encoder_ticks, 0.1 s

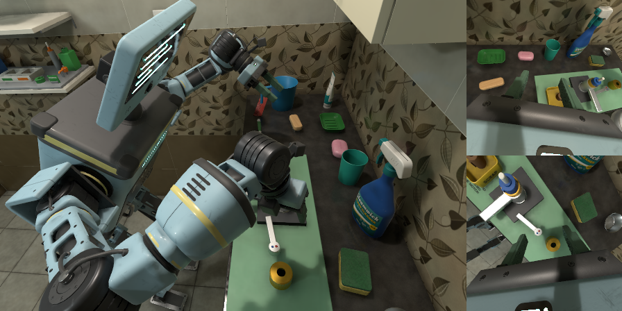R joints 145 39 -91 91 -75 85 -19, 578 -169 181, 22 21 -95, 94 -32 15, 70. L joints 131 56 -60 127 72 -89 -124, 517 222 260, 77 -16 -61, -20 -98 0, 60. Torso joints 332. Base. Camera 572 -519 662, -21 72 -67, 97 22 -7
3695,2489,1016,3082,1194,3019,1836,70,3541,2691,1367,3492,2872,1032,637,60,332,0,0,2048

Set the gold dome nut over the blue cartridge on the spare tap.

3704,2482,991,3031,1206,3088,1733,70,3541,2691,1367,3491,2872,1031,636,60,332,0,0,2048
